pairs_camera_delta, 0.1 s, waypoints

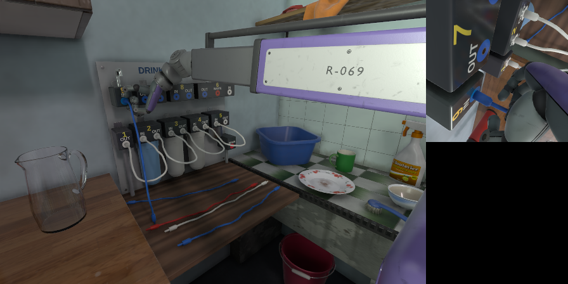R -292 -130 649, -98 11 -18, 2 89 46, 10, tips 17 28 104, 17 68 105, 7 36 87, -8 31 77, -19 32 70. Base. Camera 462, -3 -95 -31

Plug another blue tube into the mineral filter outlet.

position x=+14 y=-1 z=+3 rotation rx=-0.1 ry=+0.1 rz=-0.1 grip=-1 thumb thumb_x=+0 thumb_y=+0 thumb_z=+0 index index_x=+0 index_y=+0 index_z=+0 middle middle_x=-1 middle_y=+0 middle_z=+0 ring ring_x=-1 ring_y=+1 ring_z=+1 little little_x=+1 little_y=+0 little_z=+0 | base forward=+1 left=+0 turn_left=+0.0
